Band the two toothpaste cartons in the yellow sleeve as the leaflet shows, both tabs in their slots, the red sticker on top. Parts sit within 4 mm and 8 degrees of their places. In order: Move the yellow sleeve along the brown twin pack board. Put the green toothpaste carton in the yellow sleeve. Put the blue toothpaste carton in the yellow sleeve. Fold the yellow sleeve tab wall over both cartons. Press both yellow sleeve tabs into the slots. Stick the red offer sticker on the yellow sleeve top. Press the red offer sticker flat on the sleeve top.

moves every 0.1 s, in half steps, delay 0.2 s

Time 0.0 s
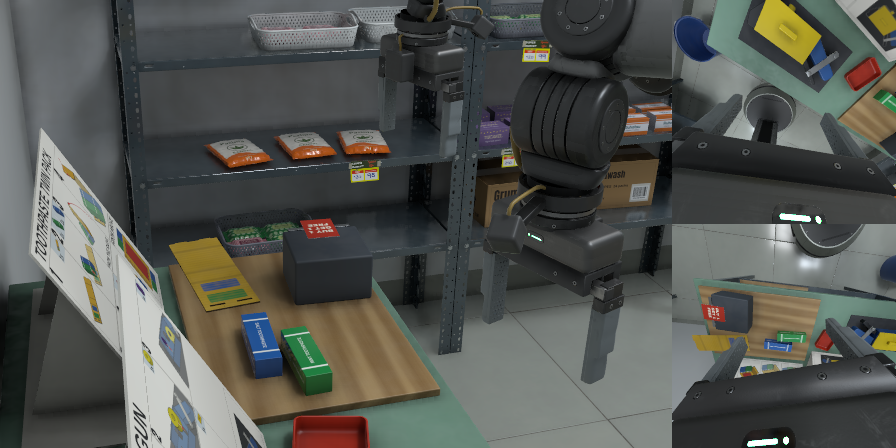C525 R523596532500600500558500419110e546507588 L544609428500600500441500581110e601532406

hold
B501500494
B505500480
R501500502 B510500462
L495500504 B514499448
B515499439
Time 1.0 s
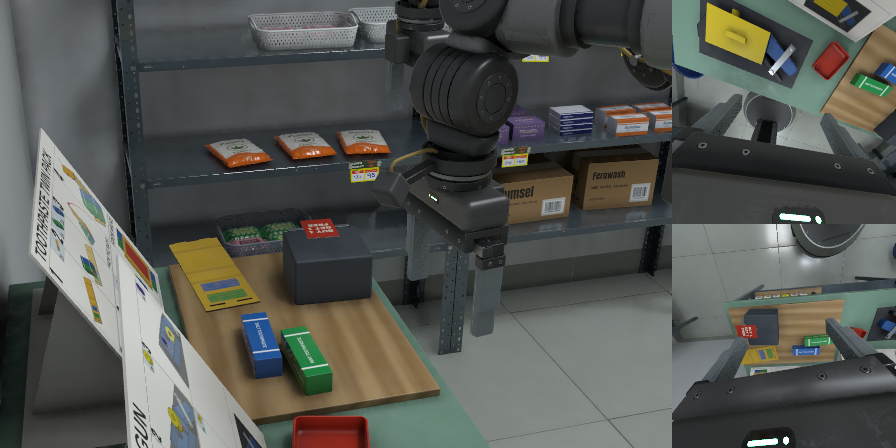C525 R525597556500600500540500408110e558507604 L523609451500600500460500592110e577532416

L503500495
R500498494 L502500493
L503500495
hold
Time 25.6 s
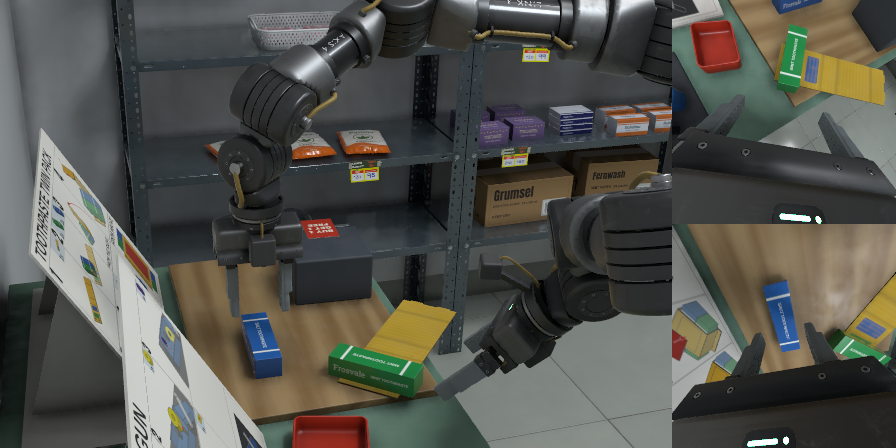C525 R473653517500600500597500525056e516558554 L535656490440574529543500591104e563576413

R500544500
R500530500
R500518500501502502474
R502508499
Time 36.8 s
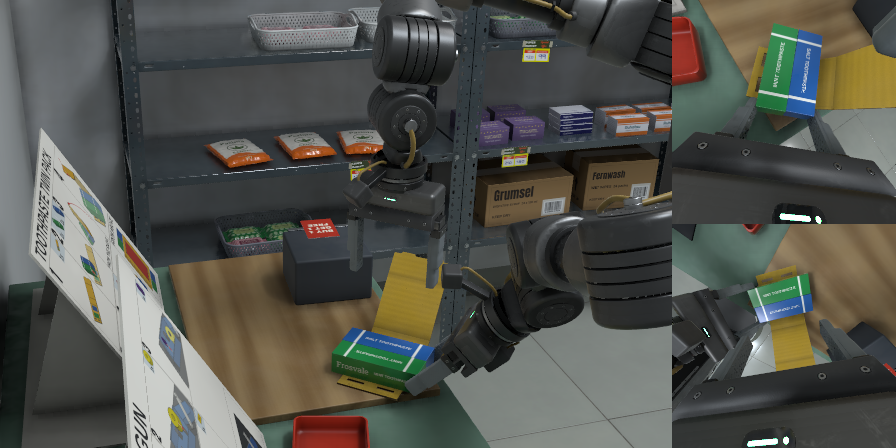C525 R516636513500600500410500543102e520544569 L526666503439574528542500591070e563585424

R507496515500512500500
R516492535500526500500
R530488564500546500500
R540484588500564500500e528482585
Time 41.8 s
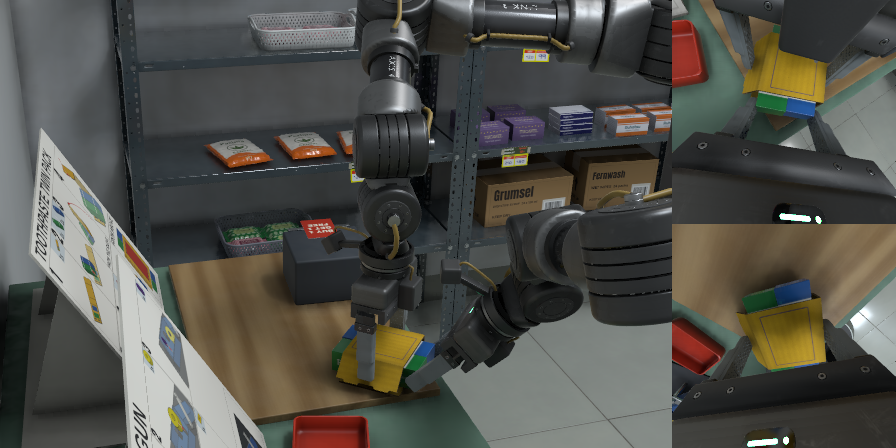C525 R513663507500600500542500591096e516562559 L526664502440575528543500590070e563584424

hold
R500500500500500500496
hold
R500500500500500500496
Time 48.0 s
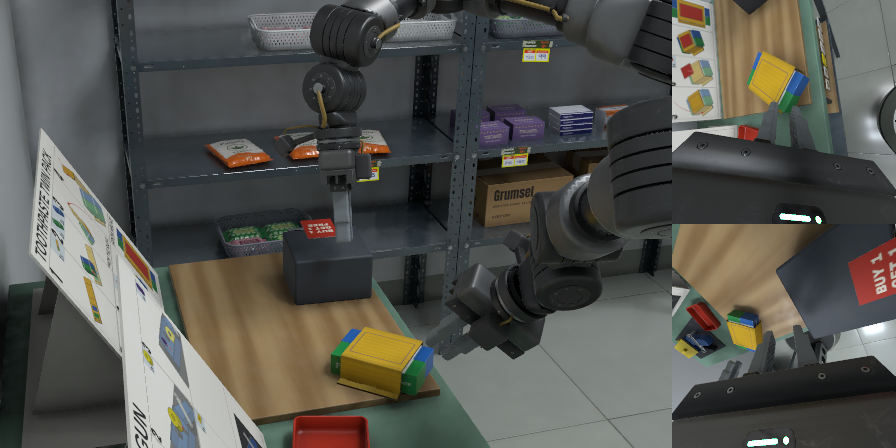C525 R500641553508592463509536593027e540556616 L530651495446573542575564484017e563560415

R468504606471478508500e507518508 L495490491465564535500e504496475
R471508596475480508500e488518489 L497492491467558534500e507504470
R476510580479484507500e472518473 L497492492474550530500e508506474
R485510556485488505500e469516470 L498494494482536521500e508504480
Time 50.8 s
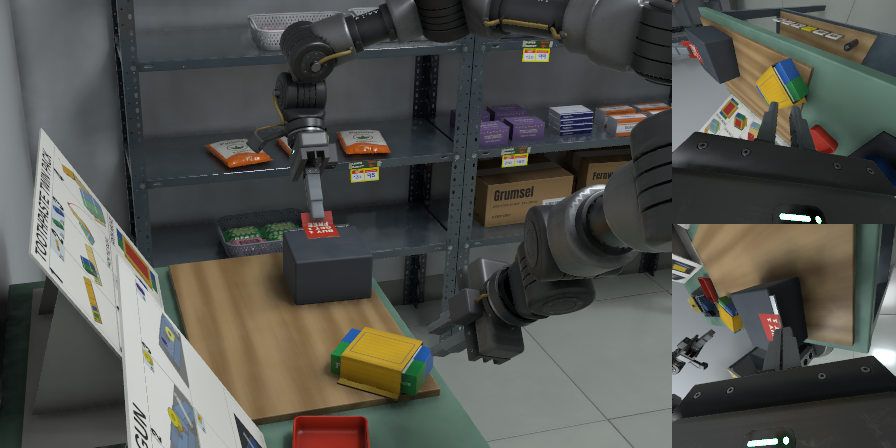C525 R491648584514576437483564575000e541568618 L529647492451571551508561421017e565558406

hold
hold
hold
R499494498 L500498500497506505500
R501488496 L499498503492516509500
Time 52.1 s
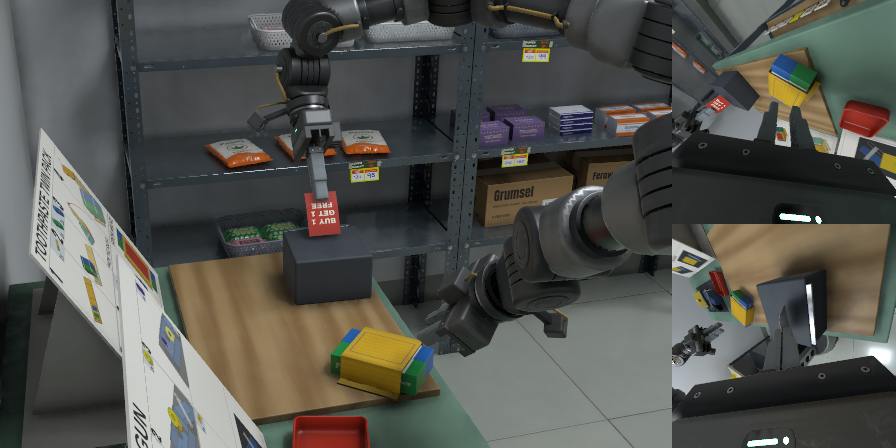C525 R493636576516578439479563575000e543562620 L526645496455569557450533420017e565558406

R535502389509462508500 L494494506484534528500
R535502391508462506500 L497496503489522518500
R535502391508460504500
R537504391507460502500 L500498500499504503500
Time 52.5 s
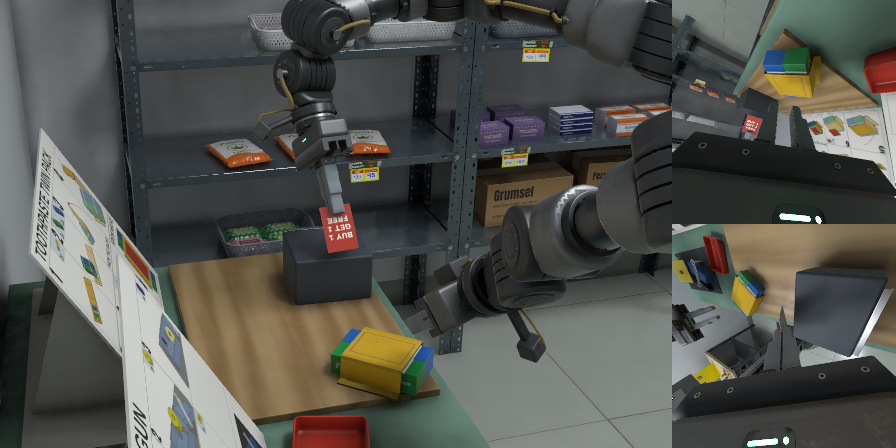C525 R500635553526583451456556570000e536559612 L524643498457567561420502441017e565558406

R537504389504460501500e448484412 L500500500
R537504389503460501500
R534510394502462499500
R534518400501462497500
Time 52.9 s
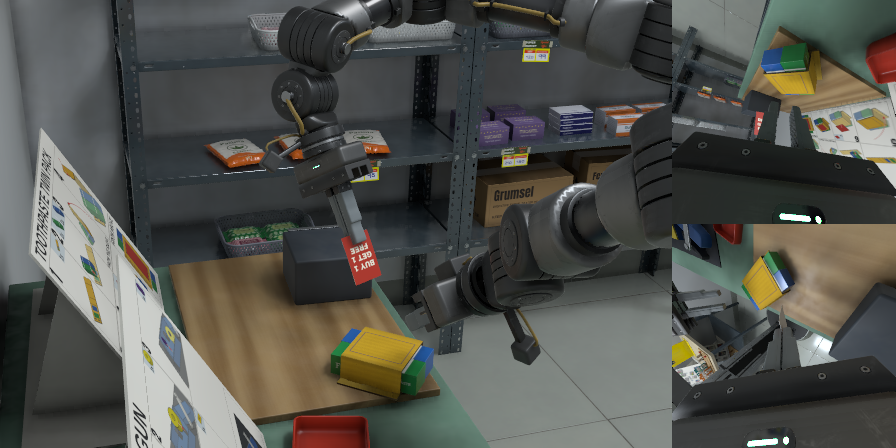C525 R506636534536585462439552560000e528557599 L524643498458567561418500443017e565558407

R529528415501468497500
R522534432499476498500
R515532455499484498500
R509524476
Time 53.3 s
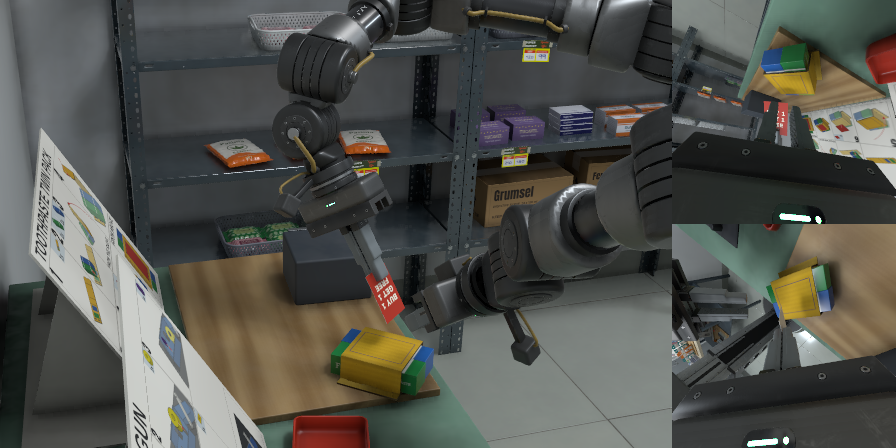C525 R513639513545585474426552542000e520557578 L524643498458567561418500443017e565558407

R503514491500496500500
R501506497
hold
hold
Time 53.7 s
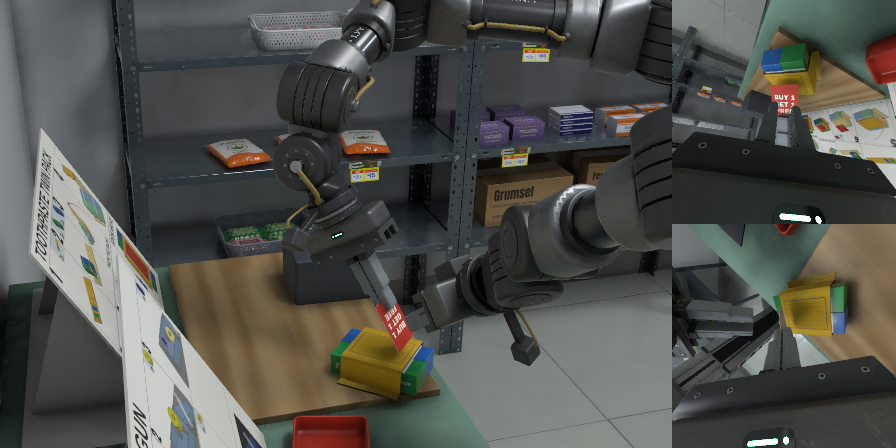C525 R515644507548585477423553537000e517560570 L524643498458567561418500443017e565558407

hold
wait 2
R500508500
R499516498
R496522499
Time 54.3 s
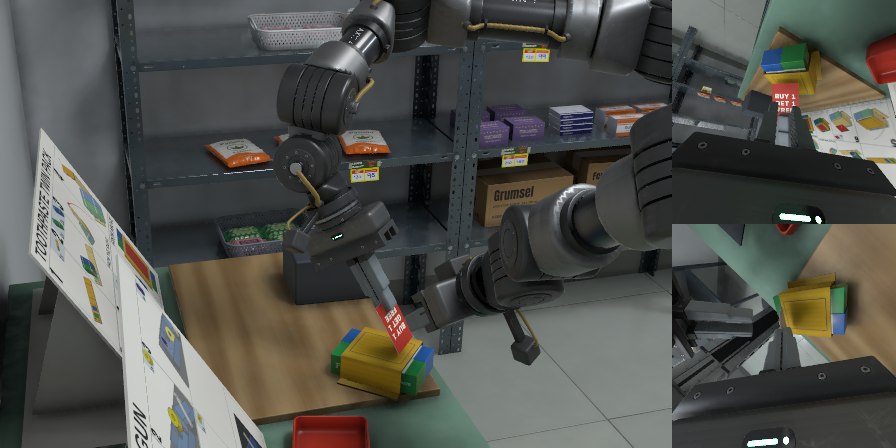C525 R515645507548585478423553536000e517560569 L524643498458567561418500443017e565558407

R492522503
R493518504
R495512504
R496506501
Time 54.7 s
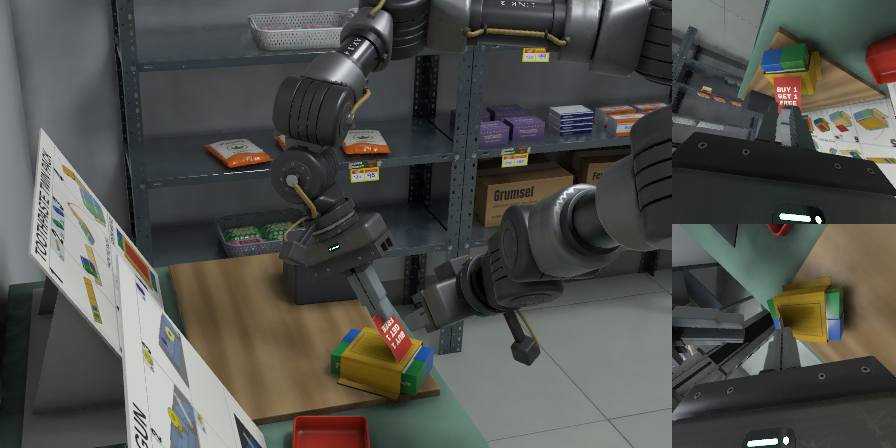C525 R514649507548585478423553536000e517562568 L524643498458567561418500443017e565558407

R498502501
hold
hold
hold
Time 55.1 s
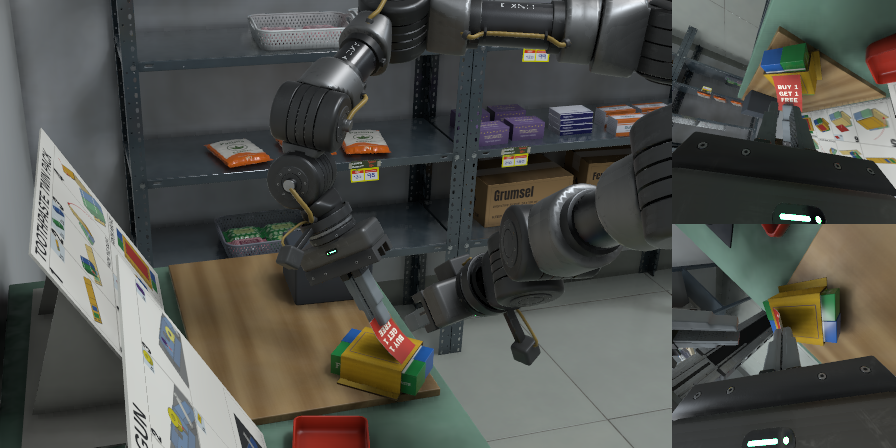C525 R513650507548585478423553536000e517563568 L524643498458567561418500443017e565558407

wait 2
R498500501 L497506503
R497504503 L495514510
R493510504 L489528518
R492516507 L483538525500498500500e492544521
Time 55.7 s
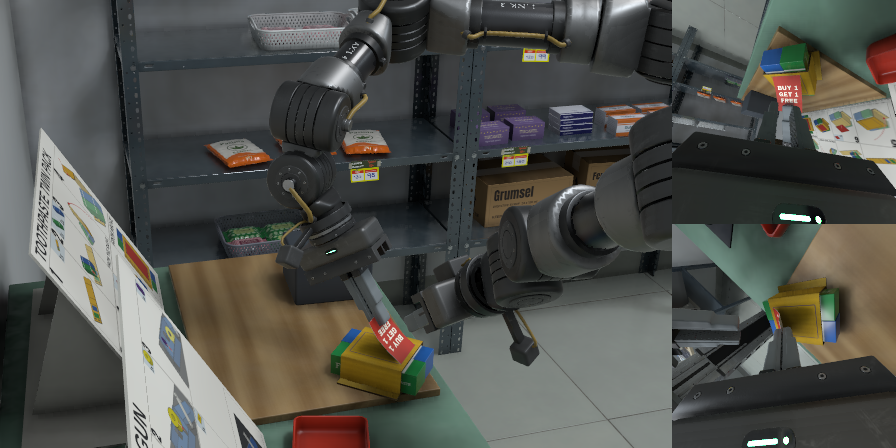C525 R513650507548585478423553536000e517563568 L524644498458567561418500443017e564558407

R489518506 L480546528e494562519
R491520503 L482546527e496560518
R494518502 L487540519e497546518
R498514501 L493532511500498500500e499532515
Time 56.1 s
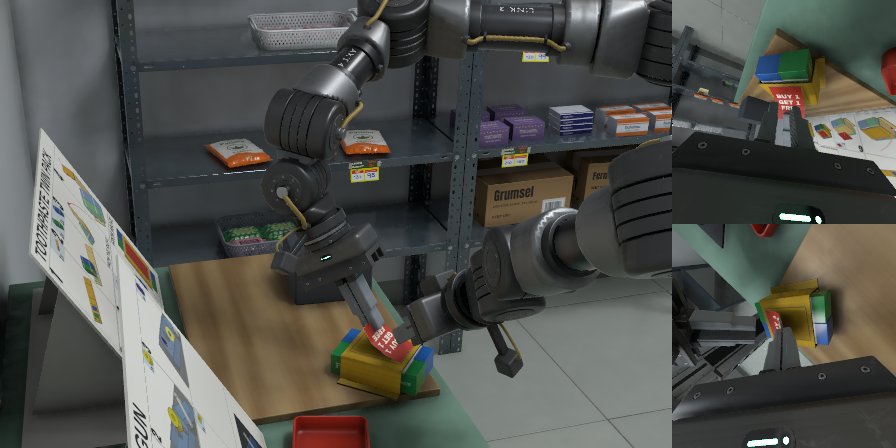C525 R511653509548585478423553536000e517565567 L520652504457567561418500443017e563567411

L497520505e500518506
L499510503e499506504
hold
hold
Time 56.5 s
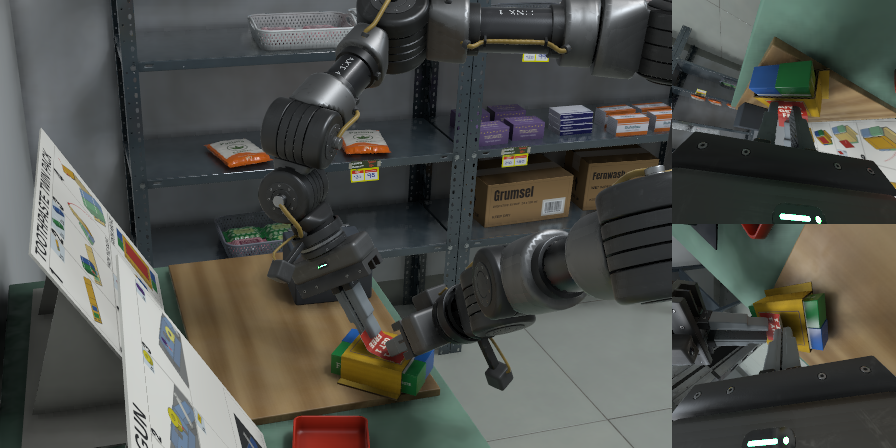C525 R510656509548585478423553536000e517566566 L519657506457567561419500442017e563574414

hold
R500500500500500500512
hold
hold
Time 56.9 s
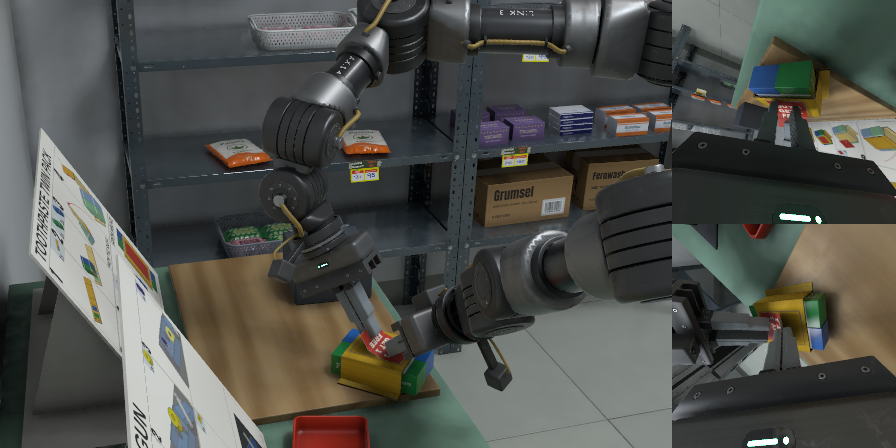C525 R510656509548585478423553536000e517567566 L519658506457567561419500442017e563574414

hold
R498500501
R496496501
R493492504
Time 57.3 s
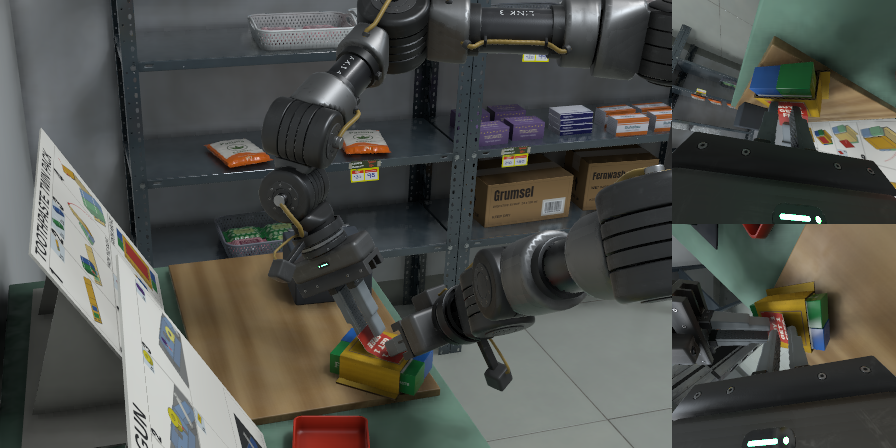C525 R510656509548585478423553536012e517567566 L519658506457567561419500442017e563574414

R484482509
R478468516501500502538
R472450524502500506500
R469432534503500508500 L500502500
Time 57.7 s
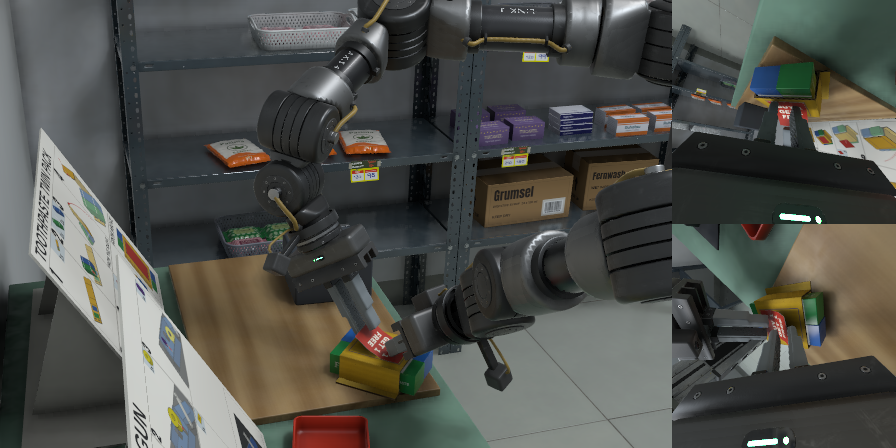C525 R508653510548585478423553536012e517565566 L519658506457567561419500442017e563574414

R466416543505500509500 L496494501
R467408547506500511500 L489488506
R470412544506500511500 L474488511
R475422538505500509500 L467496515e499512515
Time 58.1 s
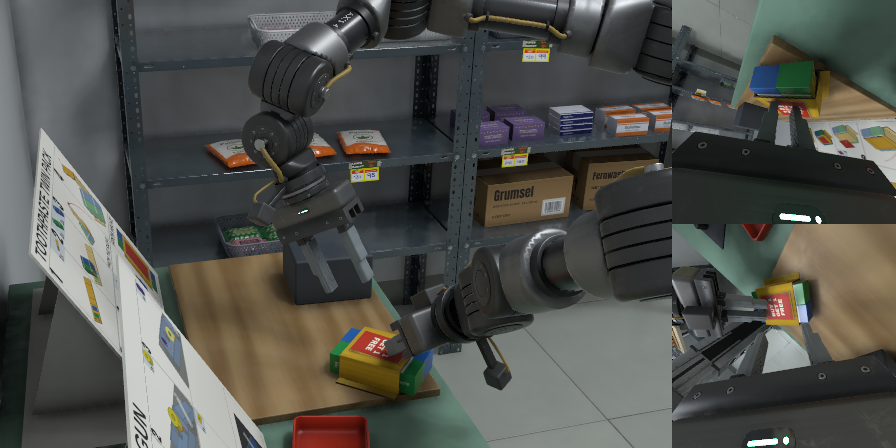C525 R502639518543588479420547538050e518555569 L518657506457567561419500442017e563574414

R482444527504500507500 L474506511e501526508
R489464516 L491512503e503528497
R494484508 L497504499
L496492501
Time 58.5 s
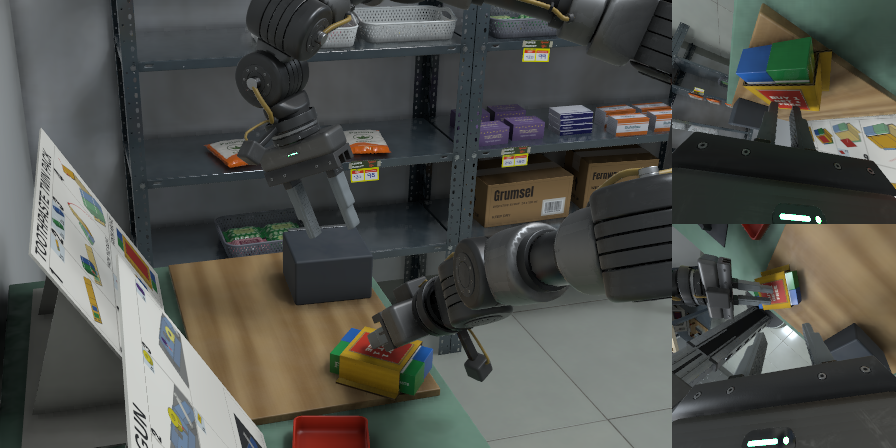C525 R497625525537591482418541539050e521544573 L513657509457567561418500442017e562575417

L482488510
L470494516
L473506513
R499500498501500502500 L485514505
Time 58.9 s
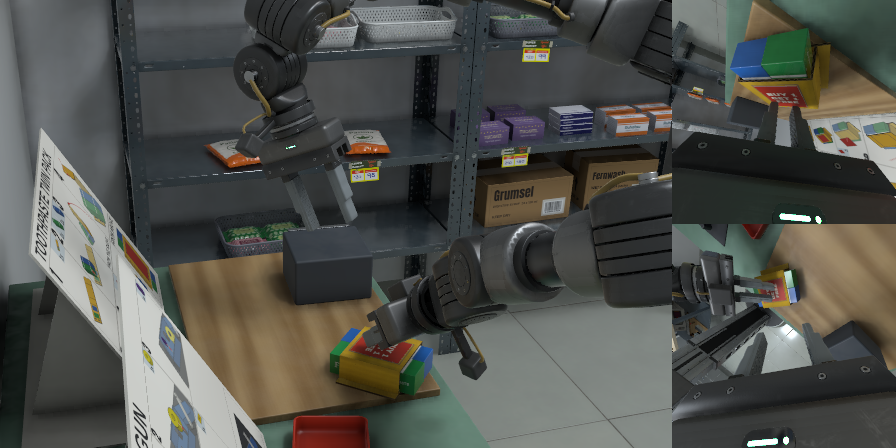C525 R497623525537591482418541539050e521542572 L510656510457567561419500442017e562577417

L496512501
L499504498
hold
hold
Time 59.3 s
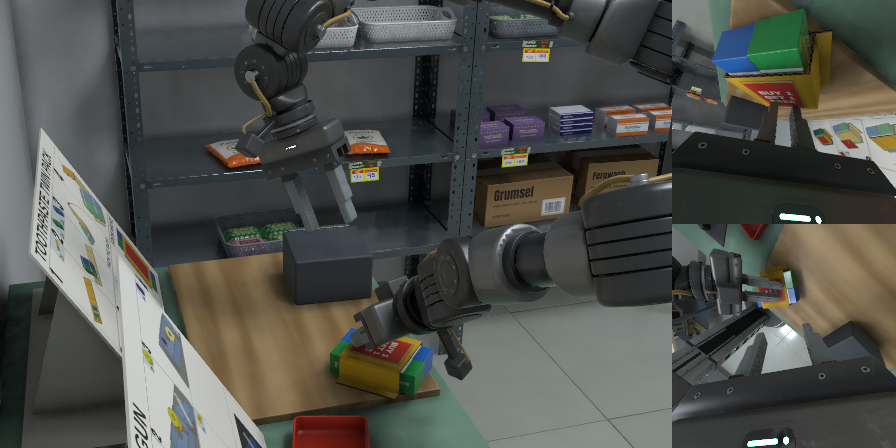C525 R496623525536592483417540539050e521542573 L508658511457567561418500442017e562578421

hold
L501492497
R500500500 L503478495497500499532
L504452492494500496500
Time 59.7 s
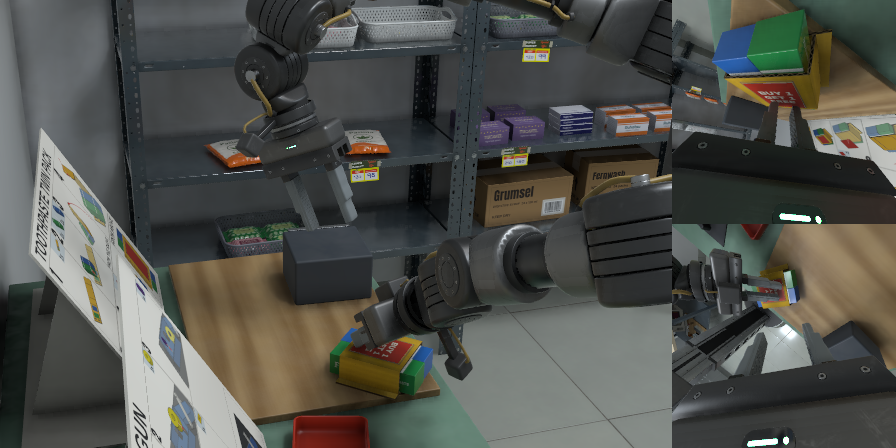C525 R496623525536592482417540539050e521542573 L508658511457567561419500442017e562579420

L509432489492500494500
L513412483487500492500
L518404477484500489500e504390501
L518408477484500489500
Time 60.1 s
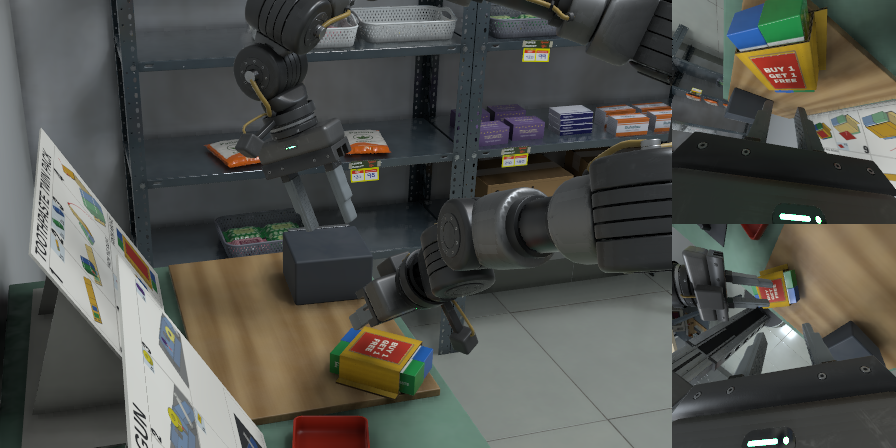C525 R496623525536591482417540539050e521542573 L509647509459571558419500442039e562570419

L516422480485502488500
L512444485489502491500
L505464490494500494500
L503484495
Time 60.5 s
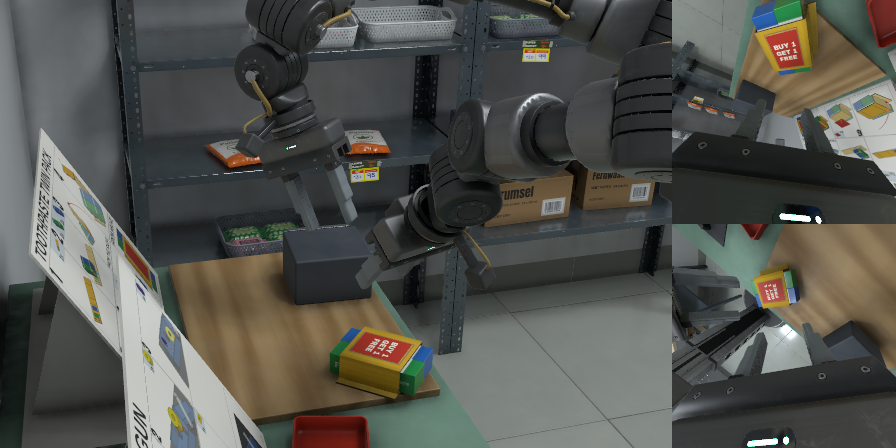C525 R497623525536592482417540539050e521542573 L512630505465579550418500442049e563551419

L501492497
hold
hold
hold
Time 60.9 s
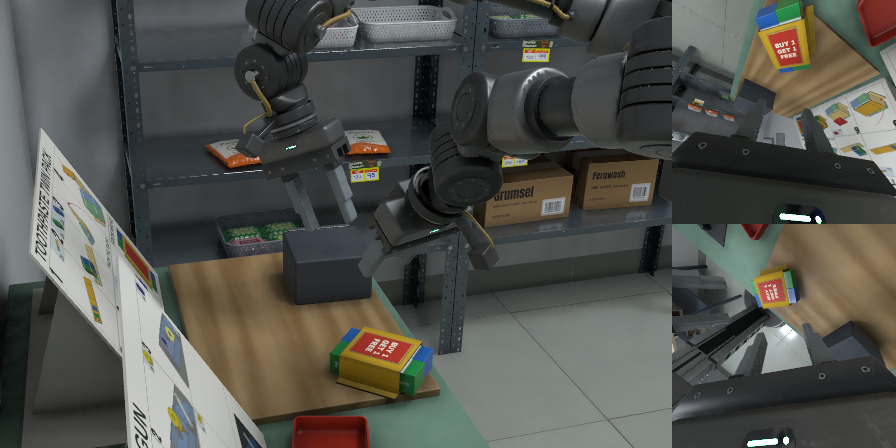C525 R496623525536591482417540539050e521542573 L513626504466581548418501442049e564546419

hold
hold
hold
hold
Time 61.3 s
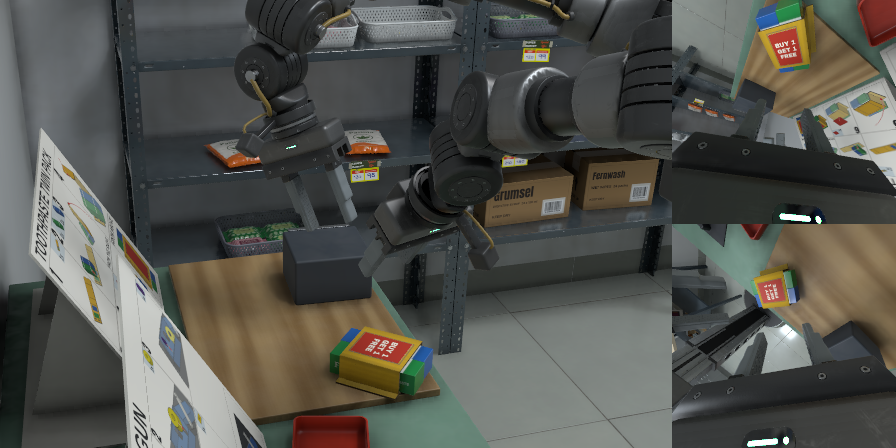C525 R496623525536592482417540539050e521542573 L513626504466581548418501442049e564546419

hold
hold
hold
hold
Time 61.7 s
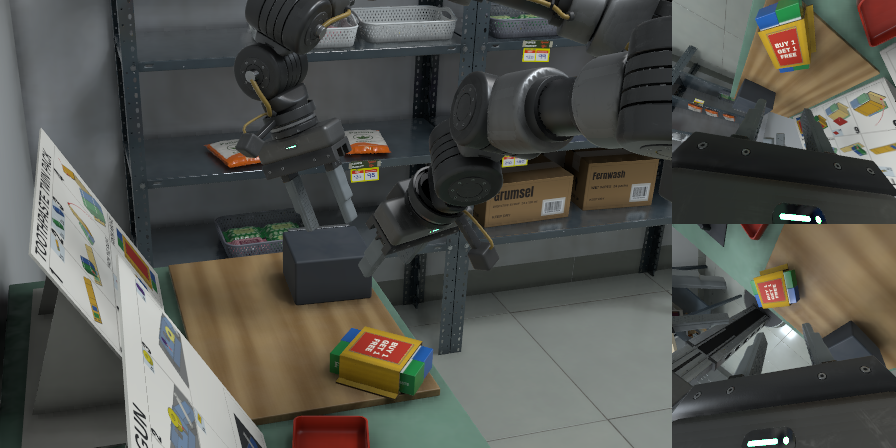C525 R496623525536592482417540539050e521542573 L513626504466581548418501442049e564546419

done
